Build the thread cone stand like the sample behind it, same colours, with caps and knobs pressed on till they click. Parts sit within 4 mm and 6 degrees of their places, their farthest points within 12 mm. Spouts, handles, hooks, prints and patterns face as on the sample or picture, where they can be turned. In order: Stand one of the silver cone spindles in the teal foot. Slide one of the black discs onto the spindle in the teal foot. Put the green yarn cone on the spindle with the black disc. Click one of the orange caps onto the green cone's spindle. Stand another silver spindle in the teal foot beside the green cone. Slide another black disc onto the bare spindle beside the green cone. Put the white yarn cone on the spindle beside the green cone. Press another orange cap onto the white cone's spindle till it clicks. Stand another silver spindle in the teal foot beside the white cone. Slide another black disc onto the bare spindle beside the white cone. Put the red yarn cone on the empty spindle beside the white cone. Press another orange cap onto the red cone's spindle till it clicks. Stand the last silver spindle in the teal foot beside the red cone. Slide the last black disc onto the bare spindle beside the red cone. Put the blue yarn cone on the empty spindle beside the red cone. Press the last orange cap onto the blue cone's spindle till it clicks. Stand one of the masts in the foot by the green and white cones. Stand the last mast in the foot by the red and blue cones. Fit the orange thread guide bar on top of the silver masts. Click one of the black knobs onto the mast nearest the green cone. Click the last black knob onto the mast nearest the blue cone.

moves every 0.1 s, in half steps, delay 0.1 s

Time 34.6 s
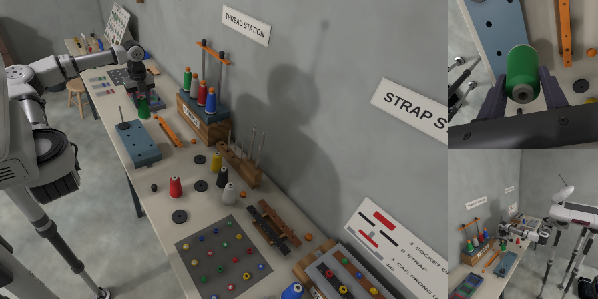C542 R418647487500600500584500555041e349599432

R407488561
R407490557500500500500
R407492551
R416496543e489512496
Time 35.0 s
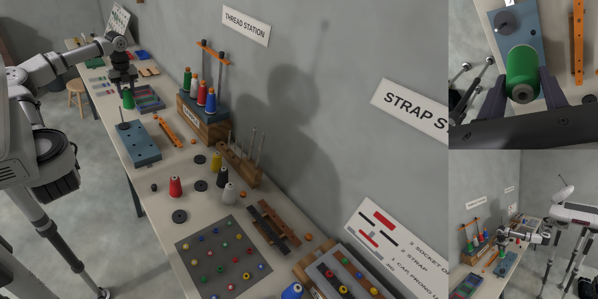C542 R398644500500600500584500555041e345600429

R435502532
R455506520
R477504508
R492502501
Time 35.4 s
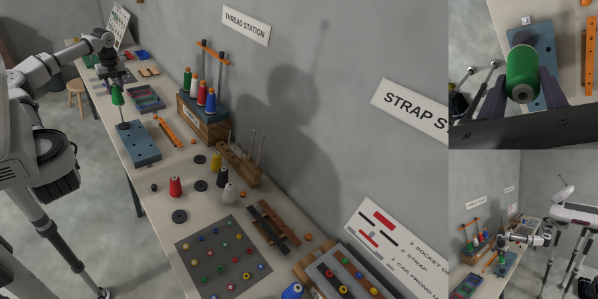C542 R385645506500600500584500555041e342602428

R500500500
hold
R502504500
R502526500
R504552499
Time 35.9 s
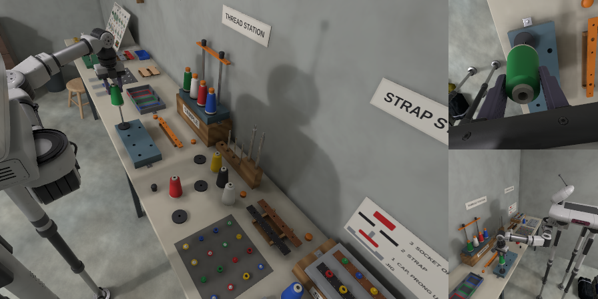C542 R385646506500600500584500555041e342603428

R502574500
R500584500
R502582500
R502572500
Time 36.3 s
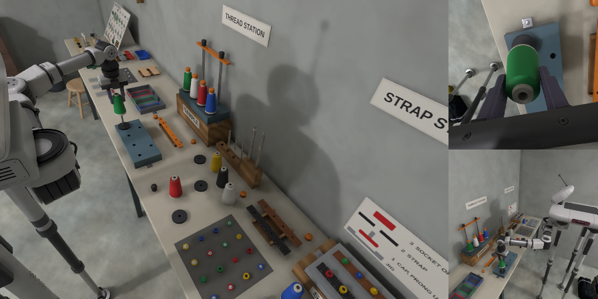C542 R385661506500600500584500555041e340611428

R502558498
R500548498
R500540500
R500536500
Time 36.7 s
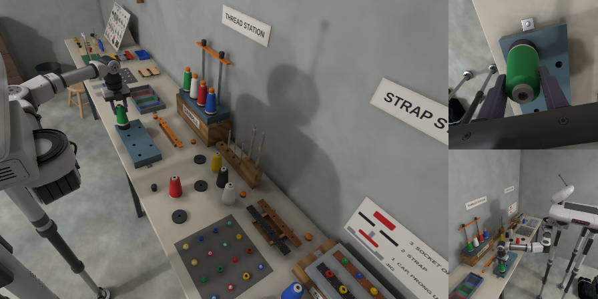C542 R385673506500600500584500555041e339616428

R500520500
hold
hold
R502508500498500500519
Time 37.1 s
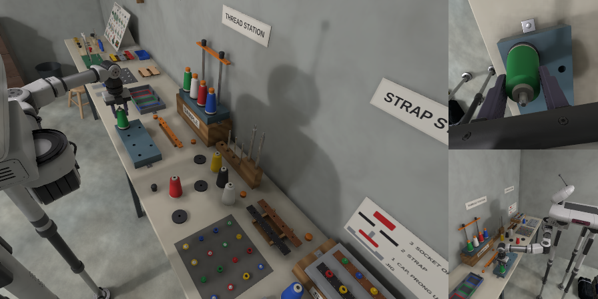C542 R385676506500600501584500555041e339617428

hold
hold
hold
hold
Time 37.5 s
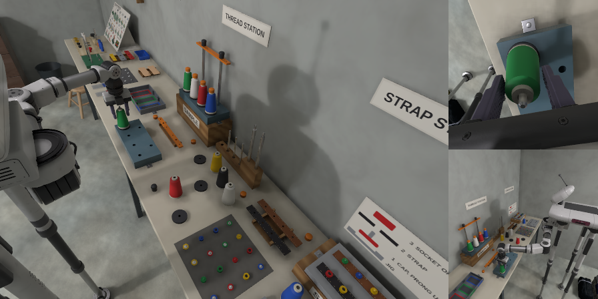C542 R385677506500600500584500555060e340618429

hold
hold
hold
R498472500
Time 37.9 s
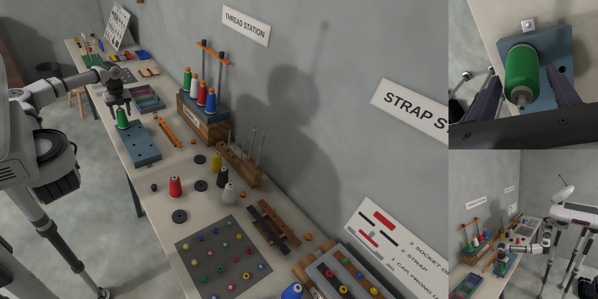C542 R385677506500600500584500555060e340618429

R498444500
R498422500
R502420502
R515434505
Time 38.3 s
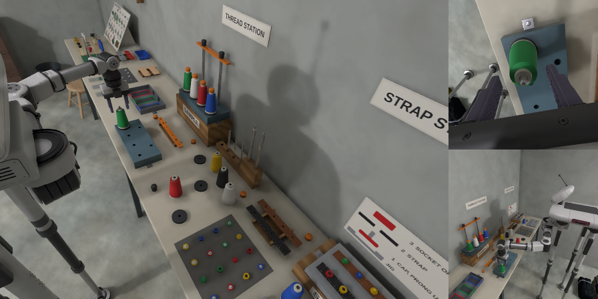C542 R385663506500600500584500555060e340611428

R531458513502500502500
R554490527505500503500
R573514544507500505484
R577538555507500505500
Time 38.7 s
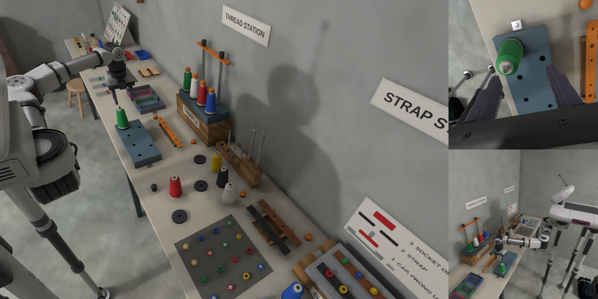C542 R396659511498600503584500555060e349608434

R572552562507502505500
R562562566507500505500
R555568569509500505500
R545574569509500505500
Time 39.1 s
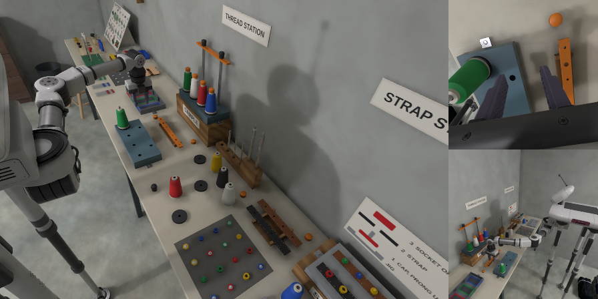C542 R408669523495600506584500555044e362612442

R537578569509500505500
R528582564507500505500
R520582557507502505500
R512574545507502505500
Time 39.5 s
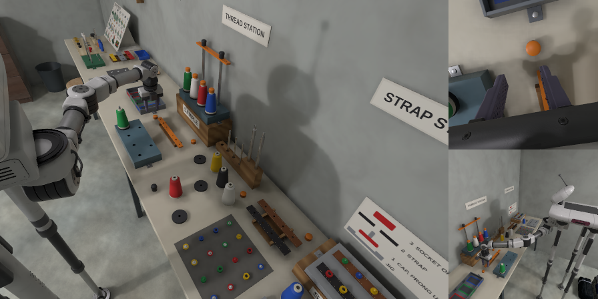C542 R415687539492599512584500554044e385624449

R504560532
R499534516
R499512506
R500500502
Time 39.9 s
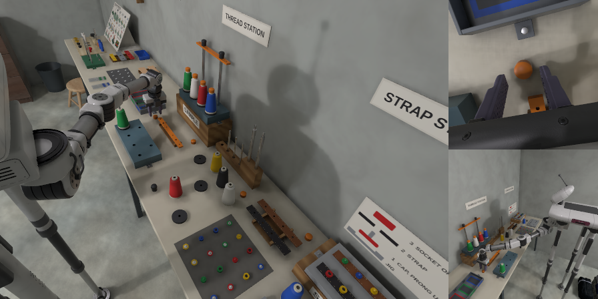C542 R416695543491599514584500554044e394629449

hold
R500504500
R496514503
R495524505
R496528503
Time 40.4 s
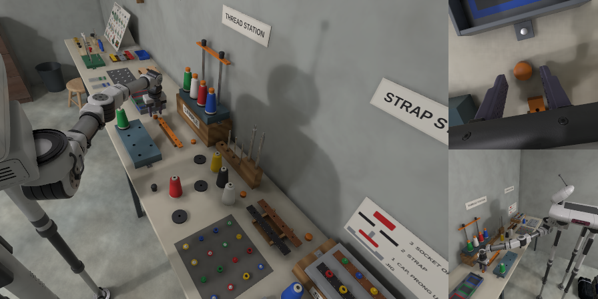C542 R416696543491599514584500554044e395630449

R500526500
R500514500
hold
R500500500
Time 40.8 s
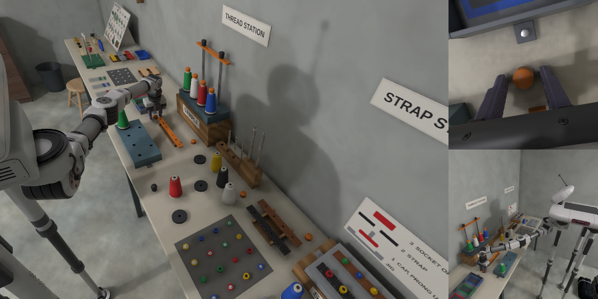C542 R416701544491599514584500554044e397633449

hold
R500500500500500500460
R500500500500500500460
R500500500500500500460
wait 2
R500500500500500500469
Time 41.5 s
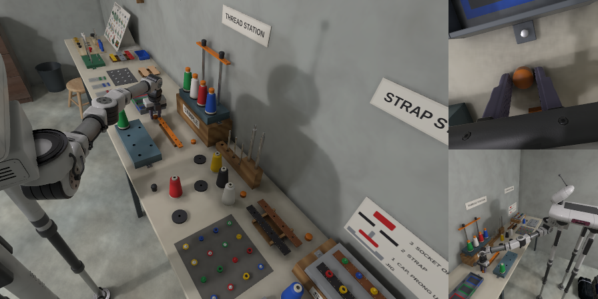C542 R416701544491599514584500554026e397633449

hold
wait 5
R498474498
R497448496
R487422484
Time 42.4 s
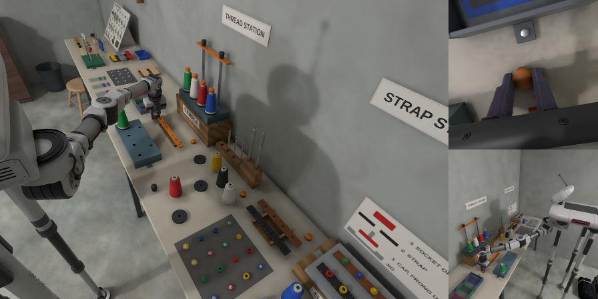C542 R416699544491599514584500554024e396632449

R478414469
R468412457500498500500
R465416449
R459424442500500498500
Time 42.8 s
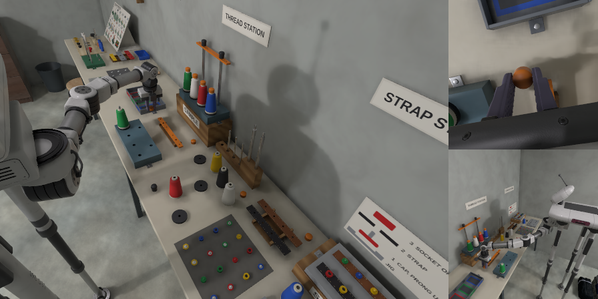C542 R410680537490598515584500555024e374618446

R457428439e406458464
R452434435e411462459
R451440431e417466456
R449446428
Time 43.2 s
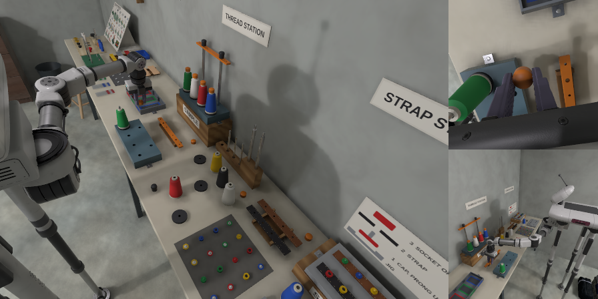C542 R401666523491598515584500554024e355610438

R449452428
R449462430
R456474437500500500500
R467488453
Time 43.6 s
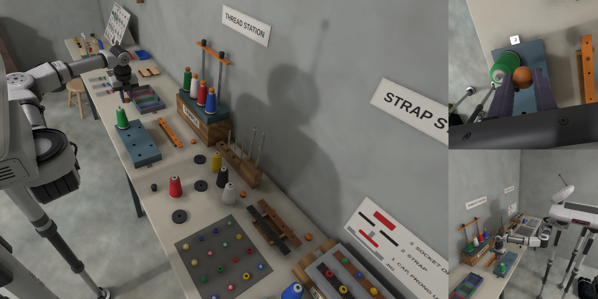C542 R392658510490598515584500554024e344605430

R478500469
R489506486
R497504494
hold
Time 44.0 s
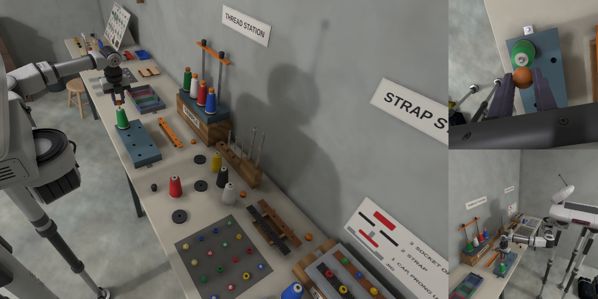C542 R387657502490598515584500554024e337604424

hold
R492508514
R486518525
R489526520
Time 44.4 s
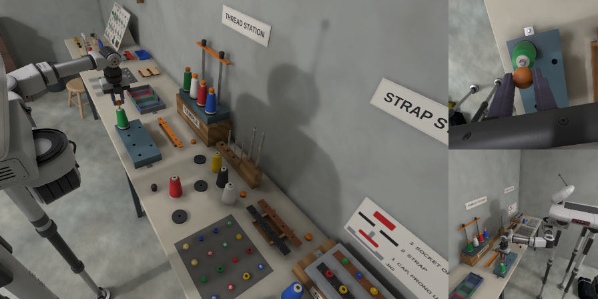C542 R386658504490598515584500554024e337604424

R495526509
R500524500
R500524500
R500530500
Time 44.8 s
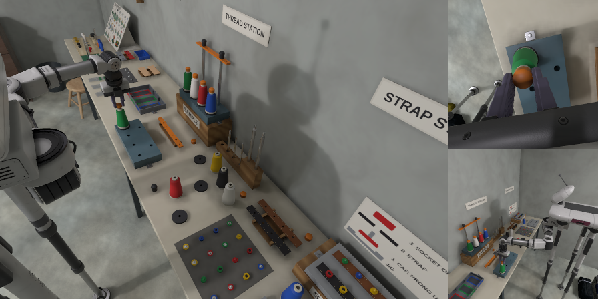C542 R385664506490598515584500554024e337607425

R500530502
R500528500
hold
hold
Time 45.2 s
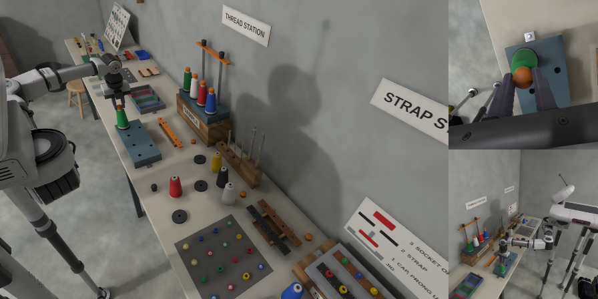C542 R385665506490598516584500554025e337608425

R500510500
R500494500
R500492500
hold
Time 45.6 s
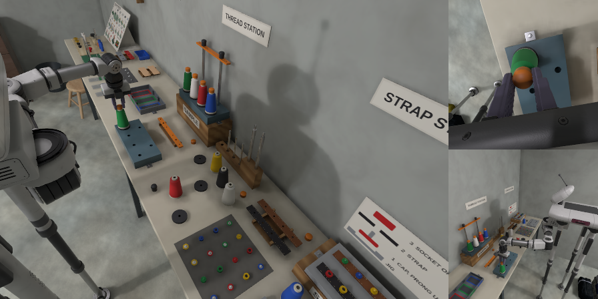C542 R385665506490598515584501554024e337608425

hold
R500500500
R500506500500500498516
R500508498
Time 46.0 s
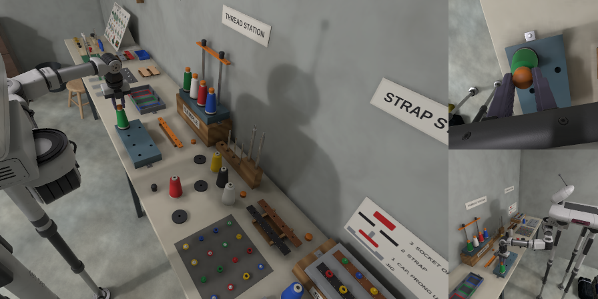C542 R385665506490598515584500554024e337608425

hold
hold
hold
R500500500
hold
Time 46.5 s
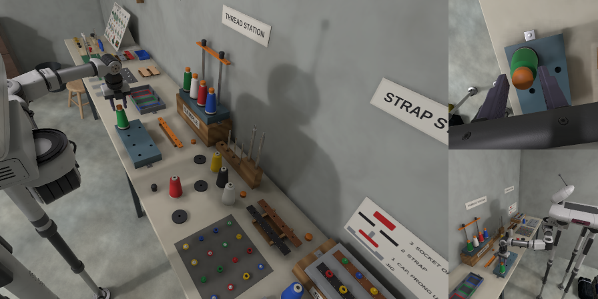C542 R385666506491599515584500554040e337608425

hold
R500476500
R502452500
R510444498
R525454493498500500500
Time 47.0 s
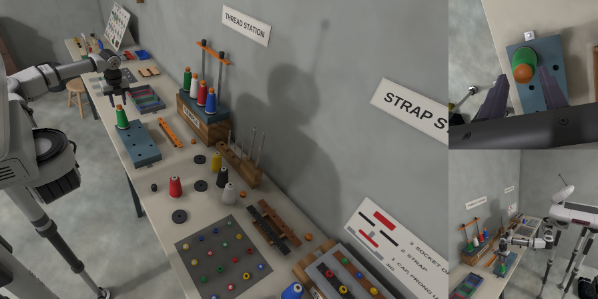C542 R385659506491599515584500554040e337606425

R554464486
R584474479498500498500
R599482474498500498500
R603488474498500498500
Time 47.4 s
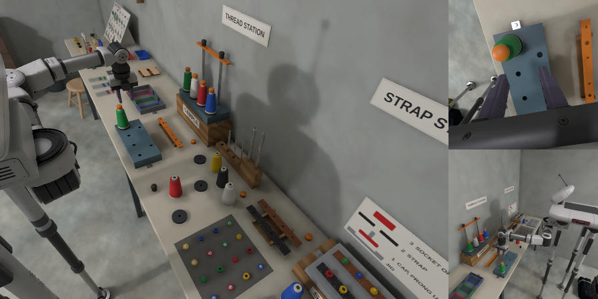C542 R399652503492599513584500554040e342601427

R605494473496500499500
R607496473495500497490
R607498473
R605498471497500496500
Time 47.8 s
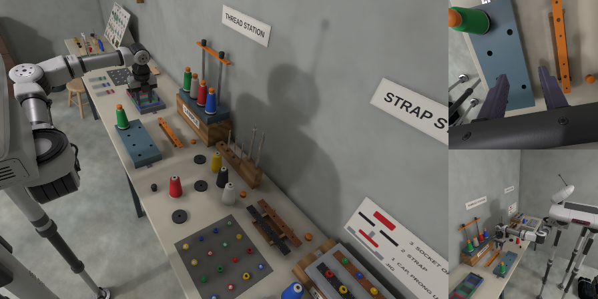C542 R424651497493599511584500555040e356599436

R605500471495500497500
R605500473495500497500
R605502473496500499500
R605502473496500499500e578510525
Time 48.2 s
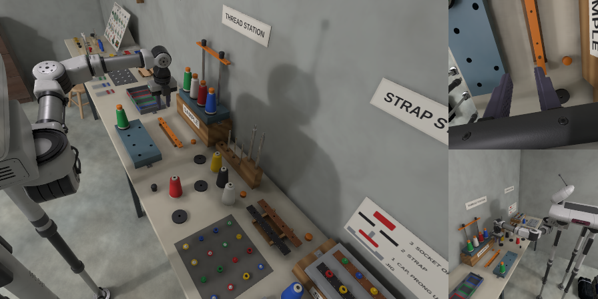C542 R446651491494600508584500554030e371599442

R605504473497500496500
R605506473497500496500
R605504471495500497500
R607506471
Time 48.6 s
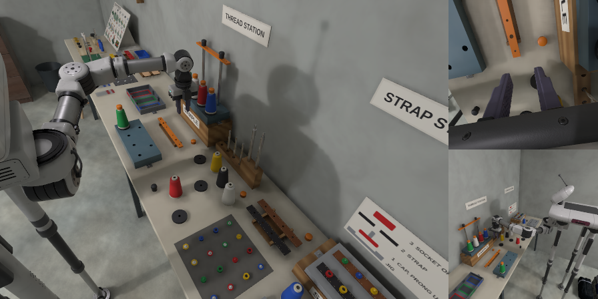C542 R465652486496600505584500555030e384601446

R605508473498500498500
R605510473497500496500
R605512473497500496500
R605514473497500496500
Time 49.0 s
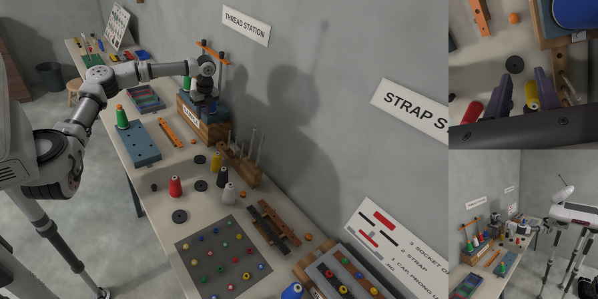C542 R491653480498600502584500555030e408603447

R603518474498500498500
R599522474498500498500
R583532477498500498500
R564540483
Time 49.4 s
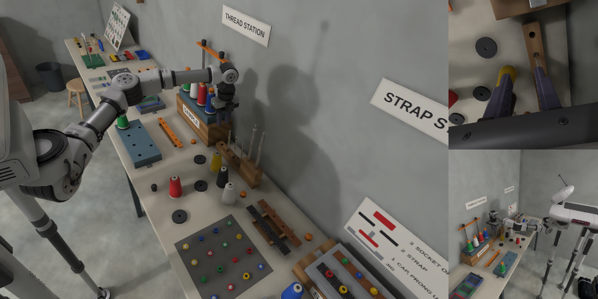C542 R511658475499600500584501555030e428607443

R535552490
R513560496
R502556500500500498500
R500544500
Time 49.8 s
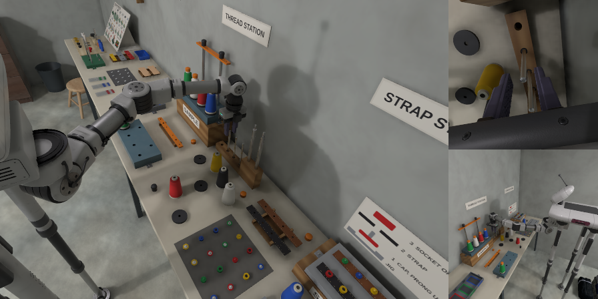C542 R516669474500600500584500555030e432613442

R500524500
hold
hold
hold
R500500500500500500470
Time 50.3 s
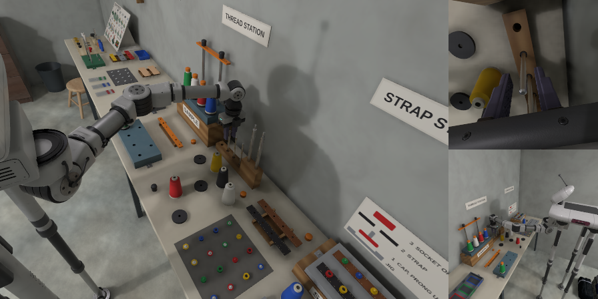C542 R516673474500600500584500555030e431614442

hold
hold
hold
hold
hold
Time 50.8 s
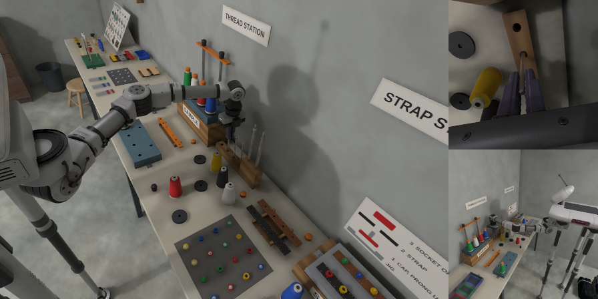C542 R516673474500600500584500555007e431614442

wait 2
R500472500
R498446500
R492436501
R482444503
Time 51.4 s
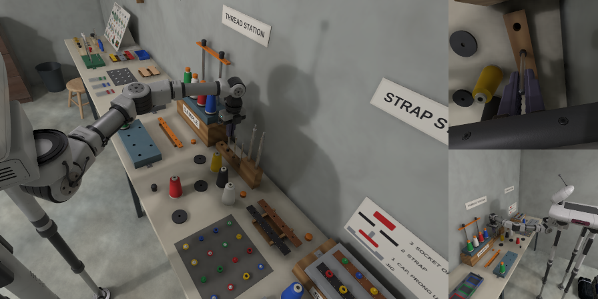C542 R516667474500600500584500555007e431612442

R452454506
R423466512
R399476516
R391484515
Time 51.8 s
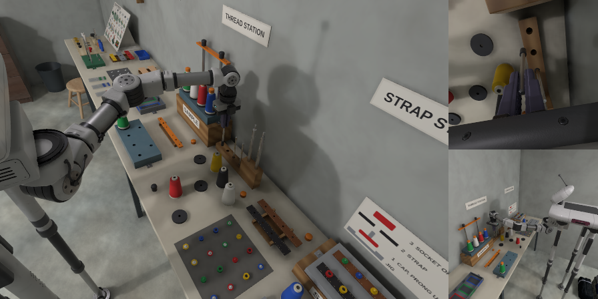C542 R504657475500600500584500555007e416605446

R389490514
R389494514e392502509
R389496516e395504502
R389498516e397498494
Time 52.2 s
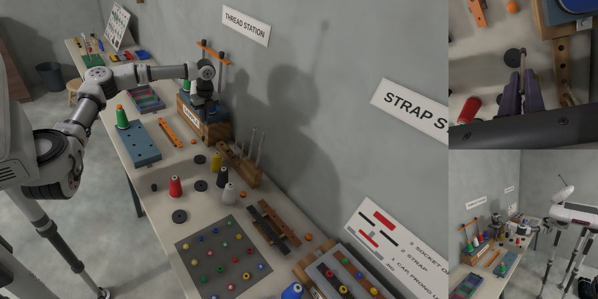C542 R480655478500600500584500555007e393604447

R389500516
R389500516
R389500516
R389502516500500500500
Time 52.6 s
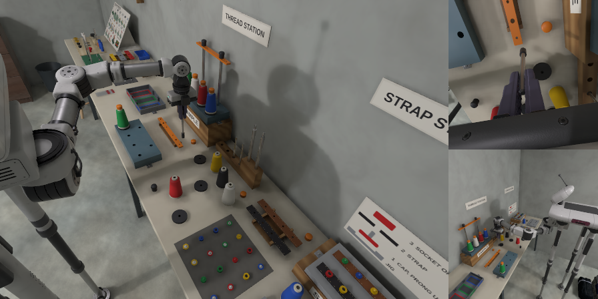C542 R457655481500600500584500555007e373603444

R389502516
R389504516
R389504514
R389504516
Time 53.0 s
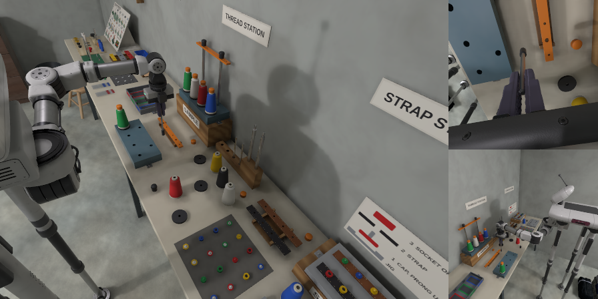C542 R436656483500600500584500555007e359604438

R391506515
R391508515
R397510512e440520460
R407512512e449518462
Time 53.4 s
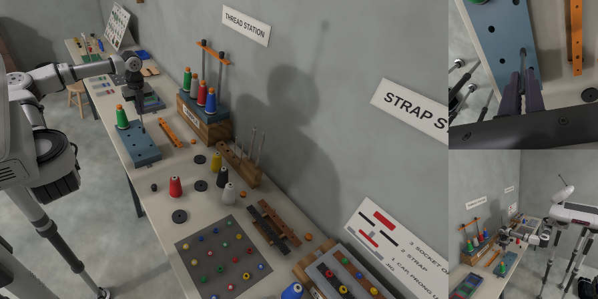C542 R410658487500600500584500555007e340607427

R428516509
R450516507
R476512504
hold
